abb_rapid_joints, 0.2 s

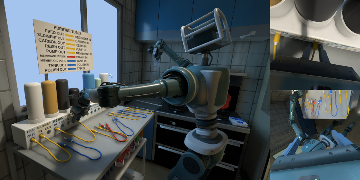R joints 104 25 -58 64 -48 107 -145, 451 -70 437, -32 65 -69, 35 -60 -72, 110. L joints 77 75 -89 84 68 -54 41, 535 539 48, 45 20 -87, 41 -91 0, 26. Torso joints 460. Base. Camera -294 778 431, 74 -64 -22, -65 -76 4
T_ROB_R: MoveAbsJ [103.7,24.7,-58.1,63.9,-48.1,107.0,-144.6], vmax, fine, tool0;
T_ROB_R: g_MoveTo 110.0;
T_ROB_L: MoveAbsJ [76.8,74.7,-88.9,83.6,68.1,-54.3,41.4], vmax, fine, tool0;
T_ROB_L: g_MoveTo 26.4;
Set_torso [459.8];
Set_base [0.0,0.0,0.0];

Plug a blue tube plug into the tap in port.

T_ROB_R: MoveAbsJ [103.7,24.8,-58.1,64.0,-48.1,107.0,-144.5], vmax, fine, tool0;
T_ROB_L: MoveAbsJ [77.5,75.7,-88.3,85.7,67.7,-55.8,42.2], vmax, fine, tool0;
Set_base [0.1,0.0,0.0];
